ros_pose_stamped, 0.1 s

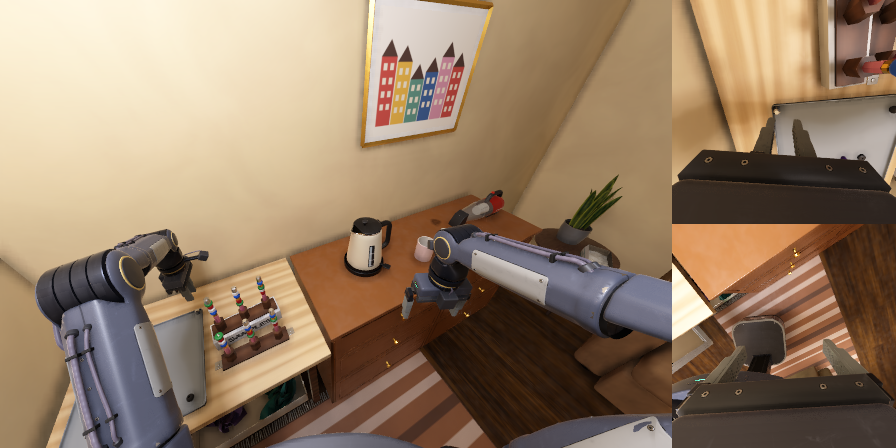R 364 -253 1063, 0 0 -100, 0 -100 0, 110. L 550 458 932, 0 -1 -100, -97 -24 0, 25. Base. Camera 60 -4 1568, 80 -4 -60, -5 -100 0
right_pose: {position: {x: 0.3642, y: -0.2531, z: 1.0630}, orientation: {x: 1.000, y: -0.001, z: 0.002, w: 0.002}}
right_gripper: {position: 0.1100}
left_pose: {position: {x: 0.5502, y: 0.4583, z: 0.9320}, orientation: {x: 0.789, y: -0.615, z: 0.001, w: 0.004}}
left_gripper: {position: 0.0246}
base: {forward: 0.0000, left: 0.0000, turn_left: 0.000}

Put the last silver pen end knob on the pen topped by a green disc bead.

right_pose: {position: {x: 0.3644, y: -0.2529, z: 1.0629}, orientation: {x: 1.000, y: -0.001, z: 0.002, w: 0.003}}
left_pose: {position: {x: 0.5562, y: 0.4764, z: 0.8842}, orientation: {x: 0.827, y: -0.562, z: -0.001, w: 0.001}}
base: {forward: 0.0001, left: -0.0001, turn_left: 0.000}
